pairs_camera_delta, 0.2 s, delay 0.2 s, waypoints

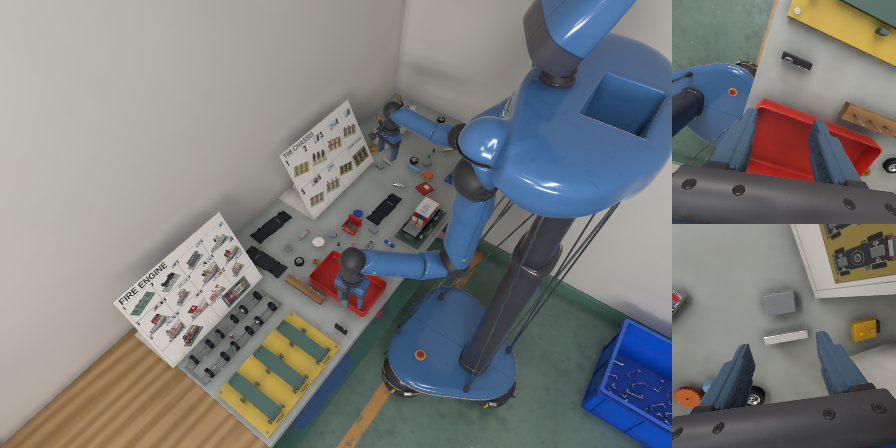R 223 -306 2010, 0 62 78, -64 -60 48, 65. L 48 240 1485, 1 61 79, -90 -34 28, 55. Base. Camera 1444, 0 -62 -78

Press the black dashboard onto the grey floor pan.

R: position x=-1 y=+0 z=-1 rotation rx=+0.1 ry=-0.1 rz=-0.3 | L: position x=-34 y=+78 z=+25 rotation rx=-0.5 ry=+5.8 rz=+7.5 | base forward=+0 left=+0 turn_left=+0.0
